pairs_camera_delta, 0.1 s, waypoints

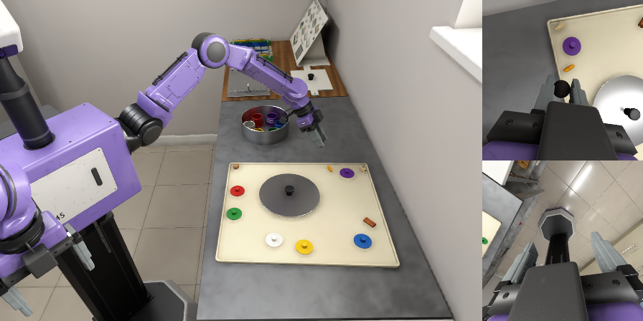R -301 199 548, 6 76 64, -67 50 -54, 94. L 290 -72 1217, 52 78 35, -44 60 -67, 29. Base. Camera 857, -6 -76 -64

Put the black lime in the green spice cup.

R: position x=+1 y=+0 z=+0 rotation rx=-0.1 ry=+0.0 rz=+0.0 | L: position x=-30 y=-19 z=+28 rotation rx=+0.3 ry=+5.1 rz=+4.5 grip=-10 | base forward=+0 left=+0 turn_left=+0.0
